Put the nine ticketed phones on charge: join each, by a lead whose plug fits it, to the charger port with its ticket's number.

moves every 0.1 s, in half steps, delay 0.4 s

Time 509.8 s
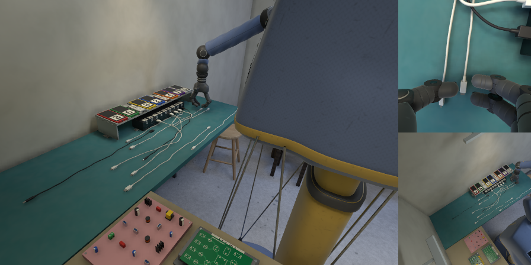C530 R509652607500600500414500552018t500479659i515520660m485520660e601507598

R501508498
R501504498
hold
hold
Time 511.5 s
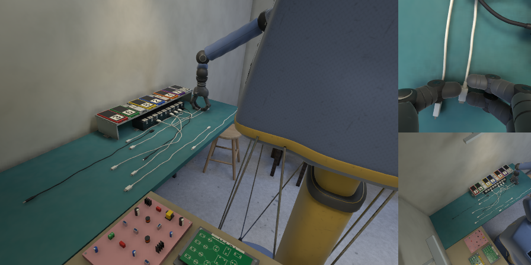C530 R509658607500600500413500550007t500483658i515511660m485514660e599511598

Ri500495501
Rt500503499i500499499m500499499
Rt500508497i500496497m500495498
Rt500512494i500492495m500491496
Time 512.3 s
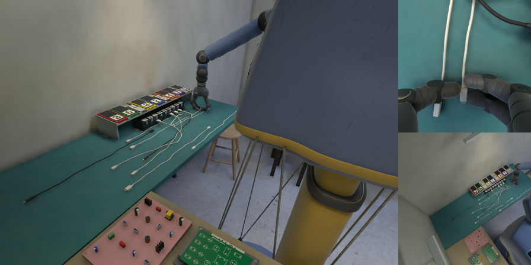C530 R509658607500600500413500550004t500484657i515508659m485514659e599511598

hold
R500492497
R501482496
R499470494502492501500
R497460495502482501500
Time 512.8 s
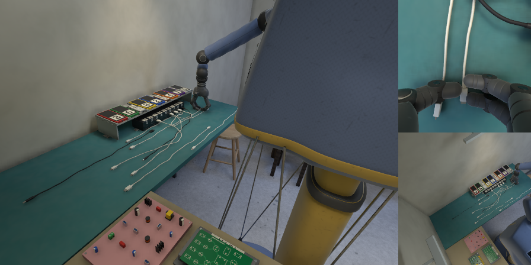C530 R509658607500600500413500550004t500484657i515508659m485513659e599511598

R491452492500470500500
R485448487499458502500
R479448485500450503500
R473454480502446501500e486480501
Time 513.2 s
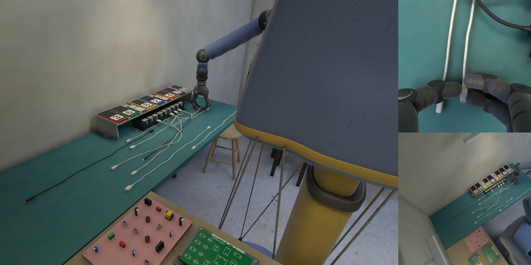C530 R509654607500600501411499546003t500484658i515508659m485513659e601509598

R468458476502444501500e477478502
R465464473500442503500e475482502
R465470471499440502500
R463472469499442502500
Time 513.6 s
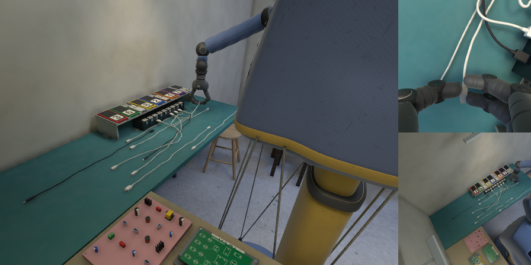C530 R506645605498600501402498519003t500484658i515508659m485513659e602505599

R460476470499442502500
R456480469497442503500
R455484470497444503500e453490500
R454488475499448502500e447488498
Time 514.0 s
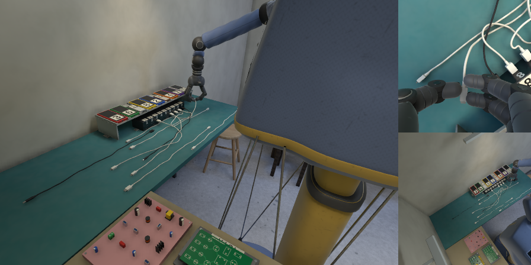C530 R498637600496600500403496475003t500484658i515508659m485513659e597501599

R454490480499456502500e447494498
R459494487499466502500
R467498493499474502500
R477498499500484503500
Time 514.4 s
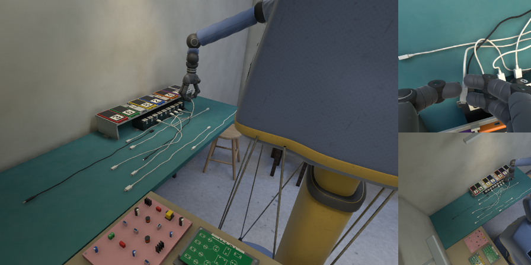C530 R488634593495600497424494435003t500484658i515508659m485513659e589499599

R487498500502490501500
R496498499
hold
hold
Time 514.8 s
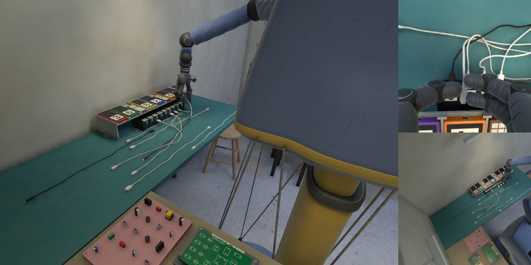C530 R479633591496600494445493417003t500484658i515508659m485513659e579497598

hold
R498496499
R493498502497498500500
R489498507496496499500
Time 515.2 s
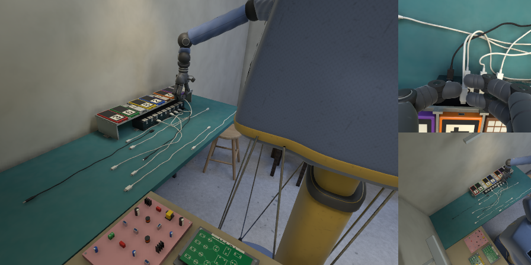C530 R477633591496600495449493414003t500484658i515507659m485513659e578497598

R488498508
R485496508500498500500
R486496507500496500500
R489498504
R493502502500500500500
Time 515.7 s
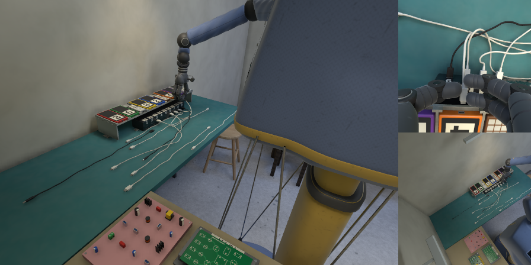C530 R476633592496600493450492414003t500484658i515507659m485513659e576498598

R494502501
R496500499
R497500500
R497500500
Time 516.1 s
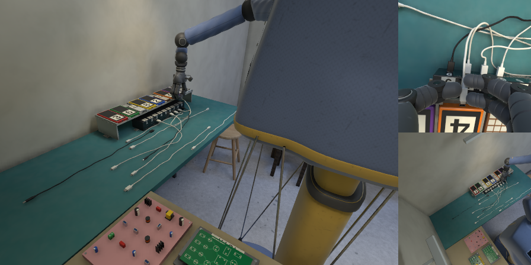C530 R473634594497600492452491413003t500484658i515507659m485513659e572498597

R494498501
R493496502
R492496504
R492496504
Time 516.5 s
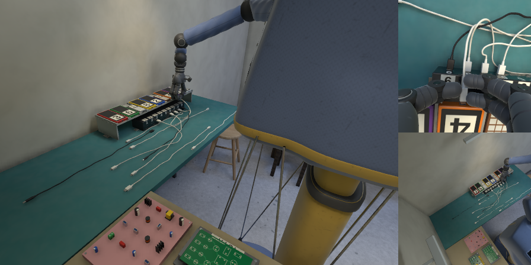C530 R472635595496600492452491413003t500485658i515507659m485513659e572499597

R489496504
R489496504
hold
hold
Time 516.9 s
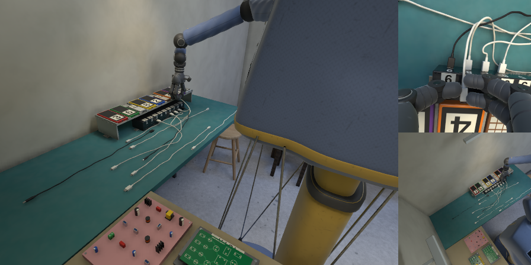C530 R471635596496600492452491413003t500485658i515507659m485513659e571499597

hold
R497496500t500510495i500492496
R503496497t500504498i500500499m500498499
R504496495t500497500i500509500m500504500
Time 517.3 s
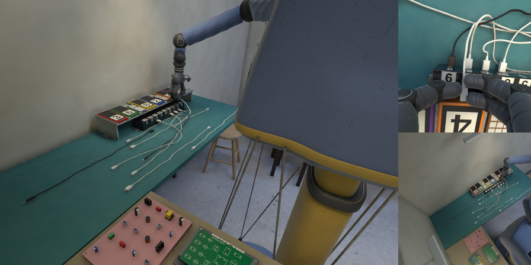C530 R470635596496600492452491413003t500485658i515507659m485513659e570499597

Rt500494501i500512501m500506501
R504486495t500493501i500512501m500506501e494490501
R507476495500502500500i500507501m500506501e502486501
R517466498500510500500t500499500i500502500m500503500e519492505
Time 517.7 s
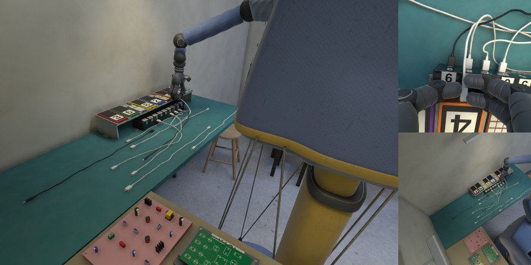C530 R470635596496600492452491413004t500485658i515508660m485514659e570499597

R533466501501520498500m500501500
R547470505501530498500m500499500
R556478510501540498500
R564490514501548498500
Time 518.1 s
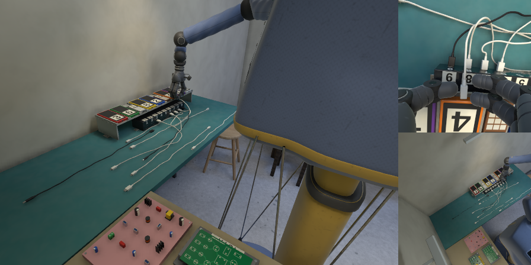C530 R472631596496600492449491415020t500478659i515520660m485521660e574496598

R565502512503552497500
R564512511503554497500e554510501
R562516513503556497500e546510501
R558518512500556497500
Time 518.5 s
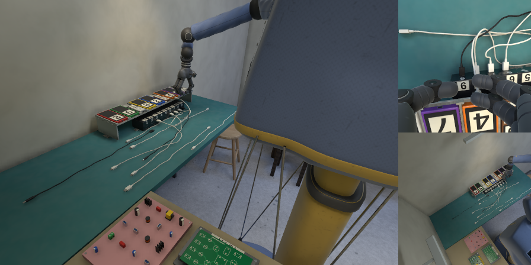C530 R484627599495600495426493433019t500479658i515520660m485520660e588496599

R555520512500554497500
R557524513501556496500
R557526513501556496500
R555526512500554497500
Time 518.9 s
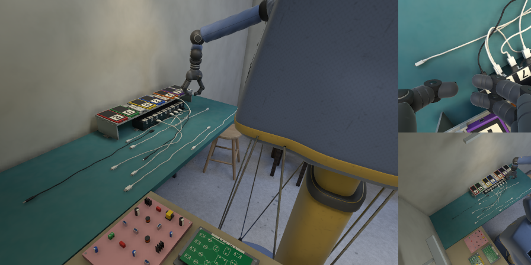C530 R498631602496600498405495470019t500479658i515520660m485520660e600498599

R556528510500552497500e535510495
R555532512503550497500e529508496
R549534510501544498500e524512496
R536534507500534497500
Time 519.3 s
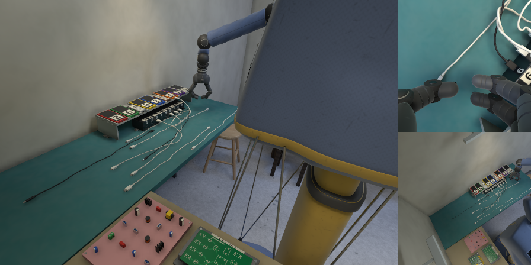C530 R509636605498600499400498507019t500479658i515520660m485520660e607501598

R526532503500526497500
R513526500500518500500
R506516499500512500500
R503506497
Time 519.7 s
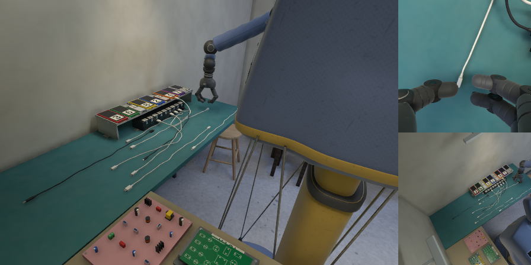C530 R521645608500600500411500545019t500479658i515520660m485520660e614504597

hold
hold
R501496498
hold
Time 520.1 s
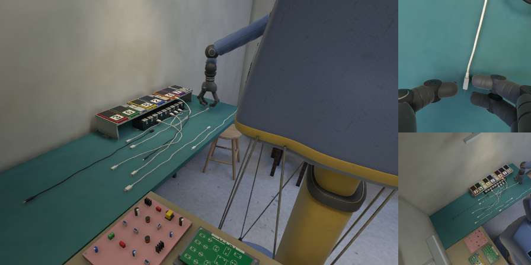C530 R523650609500600499416501554019t500479658i515520660m485520660e614506597

R500500497500504500500t500505500i500495500m500495500
R497504497502510501500
R494512498502512501500i500495500m500495500
R495520496500510500500t500500501i500499500m500499500
R497522497500508500500t500501499i500498499m500498499
R500516500t500502500i500498500m500498500
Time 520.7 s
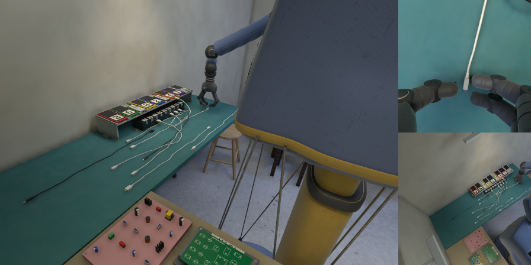C530 R523650609500600500417500555015t500481658i515518660m485518660e614506597

R500508500t500503498i500497499m500497499
R497500500t500506496i500494497m500494497
R493496502t500501500i500499500m500499500
R492494504t500499502i500501501m500501501
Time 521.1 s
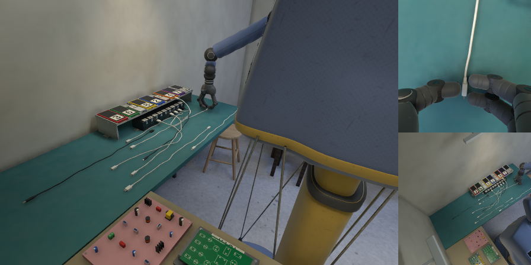C530 R521655609500600500421500561010t500483659i515515660m485515660e612508597

R492496504
R493498502
R497502500
R503504497
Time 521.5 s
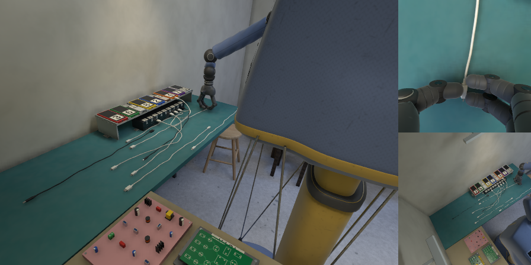C530 R521656610500600500421500561002t500487657i515511658m485512659e610509598

R504502495
hold
hold
hold
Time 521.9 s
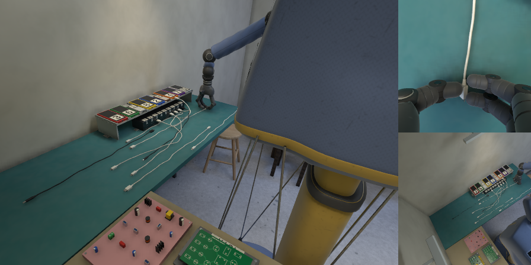C530 R519656611500600500421500561005t500485659i515513660m485513660e609509598

R501502498m500499501
Re492500501
R498500499
R497500500t500501500
R496500502
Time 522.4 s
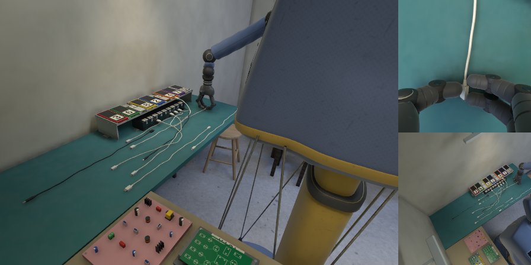C530 R519657610500600500421500561006t500485659i515513660m485514660e609509598

hold
hold
R497502500t500502500
hold
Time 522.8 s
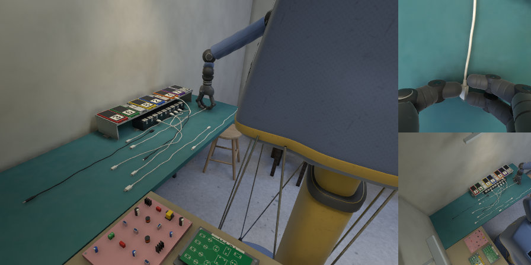C530 R519656611500600500421500561006t500484659i515513660m485513660e608509598

hold
hold
R501500498t500501500i500502500m500502500
R503500497
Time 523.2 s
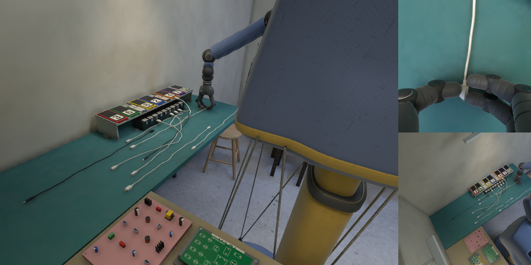C530 R519656611500600500421500561006t500484658i515513660m485513660e607509598

Rm500502500
Rt500500501
R498500499m500501500
R497498500t500499500
R497496500
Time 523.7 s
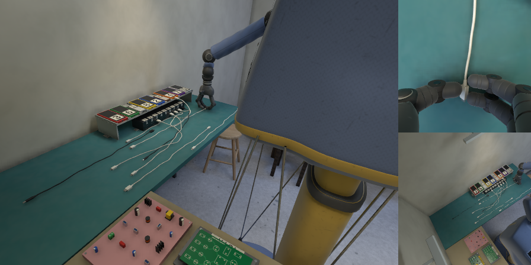C530 R519657611500600500421500561008t500484658i515514660m485515660e608509598

R498496499m500499500
hold
hold
hold
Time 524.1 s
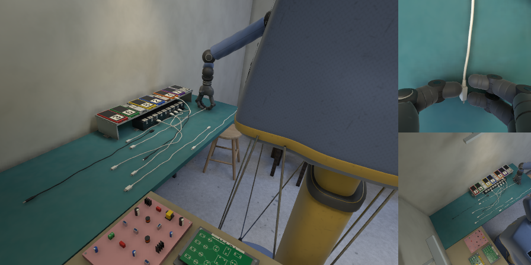C530 R518657611500600500421500561009t500484659i515515660m485516660e607509598

R500494497t500495500i500505500m500505500
R503492497
R506490492
R512492489
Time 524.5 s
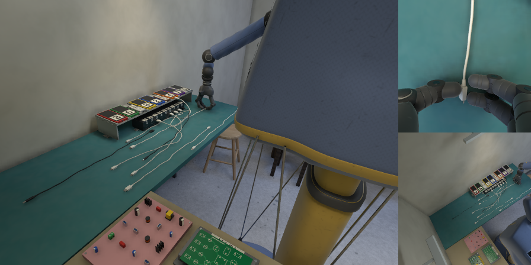C530 R518657611500600500421500561009t500484659i515515660m485515660e607509598

R513494487
R512496489
R510496490
R508496491
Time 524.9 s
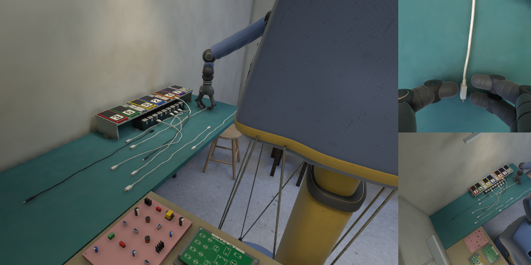C530 R519656611500600500421500561018t500479659i515519660m485519660e608509598

hold
hold
hold
R493498502500506500500
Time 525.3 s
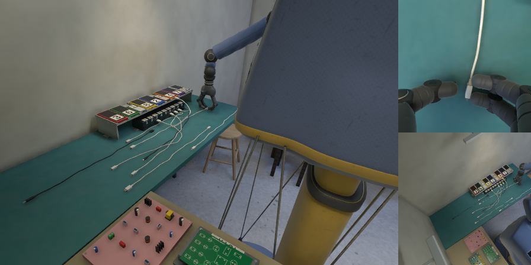C530 R522656609500600500421500561019t500479659i515520660m485520660e611509597

R486498507500512500500
R485498508500512500500
R488498508501512498500
R492496506
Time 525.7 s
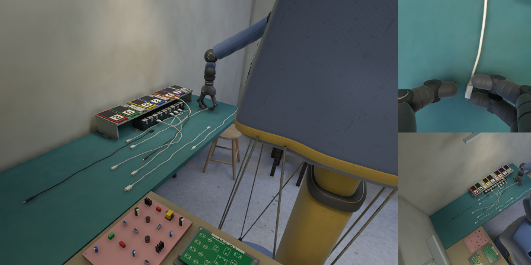C530 R521656609500600500422500563019t500479659i515520660m485520660e611509597

R495494506502502501500
R495492506
R495492503
R493492502e485494503
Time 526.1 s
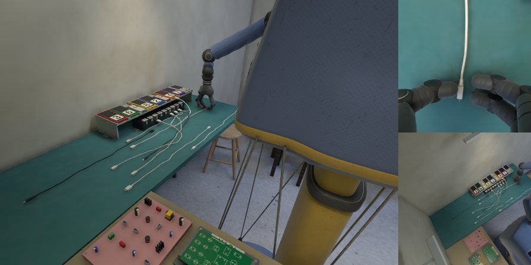C530 R518656611500600500427500568019t500479659i515520660m485520660e608510598

R495494503e486500501
R495496503e486502501
R496500502e483504502
R493500502
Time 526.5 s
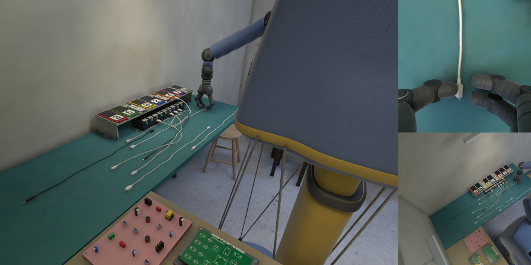C530 R517655613500600500427500569019t500479659i515520660m485520660e607510598

R496500502
hold
hold
R501498498
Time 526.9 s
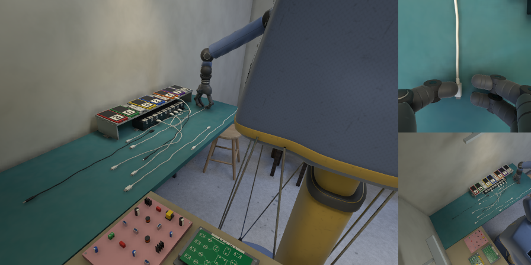C530 R515656614500600500427500569019t500479659i515520660m485520660e605509598

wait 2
R503496497500498500500
R503492497500494500500
R502492494500488500500
R505492491500486500500
R504494493500490500500
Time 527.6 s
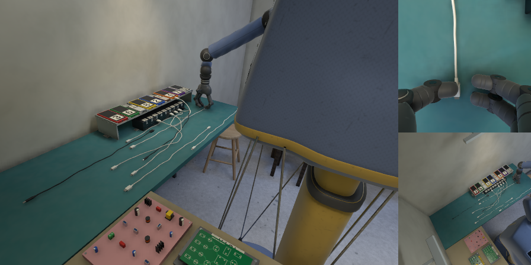C530 R515656614500600500427500569018t500479658i515520660m485520660e605509598

hold
hold
hold
hold
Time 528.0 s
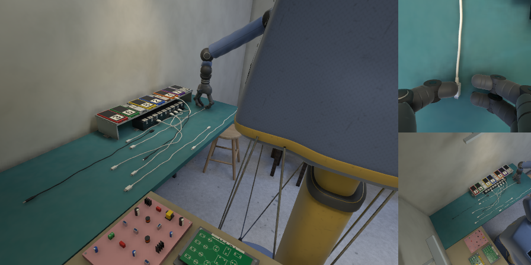C530 R516655613500600500422500562019t500479658i515520660m485520660e606508598

hold
hold
R503498497t500506500i500495500m500495500
R502502494
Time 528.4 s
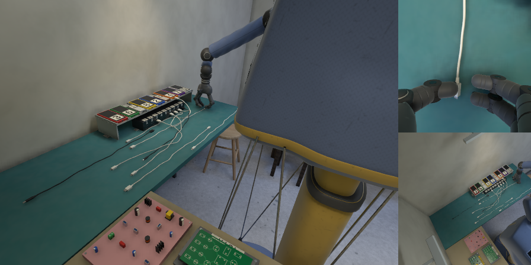C530 R516655613500600500421500562019t500479658i515520660m485520660e605508598

R502502494502502501500i500495500m500495500
R505500494503502503500t500503500i500495500m500495500
R505498494503500503500t500503500i500495500m500495500
R505498494i500495500m500495500
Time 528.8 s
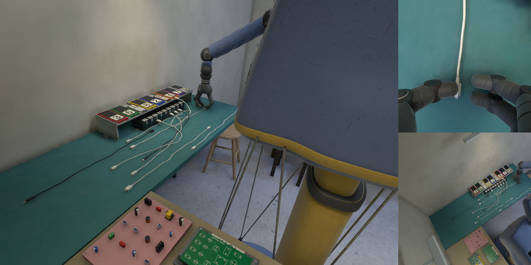C530 R516655613500600500421500562014t500481659i515518660m485518660e606509598

R505498494t500503501i500495500m500495500
R505498494t500503501i500496500m500495500
Rt500503501i500497500m500499500
Rt500499500i500499500m500498499
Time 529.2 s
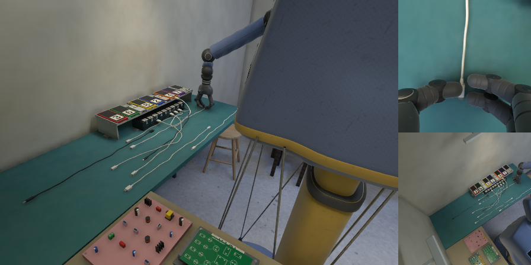C530 R516656613499600501422498562005t500486658i515512660m485513660e607509598

Rt500502498i500497498m500496497
Rt500507495i500493496m500491495
Rt500511494i500490495m500489494
R503498497500506500500i500492496
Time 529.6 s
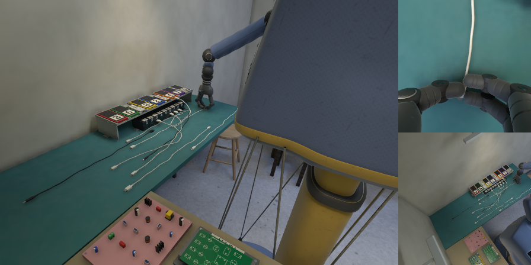C530 R517656612498600502422498562000t500490658i515507660m485509661e608509598

R503496497500514500500t500506497i500494497m500494497
R503496497500518500500t500503499i500497499m500496499
R501496498502520501500t500501501i500499500m500499500
R500496497502518501500t500501500
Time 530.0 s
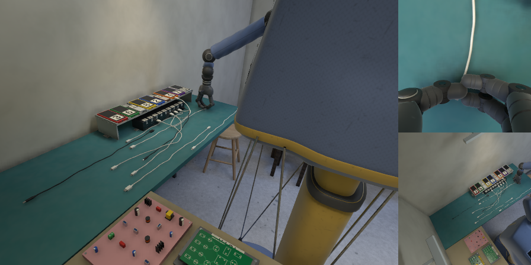C530 R517656612499600501422498563000t500494655i515504658m485504658e608509598

R501496496502514501500i500499499
Rt500502499i500498499m500498499
R501498498500502500500t500503498i500497498m500497498
Rt500504498
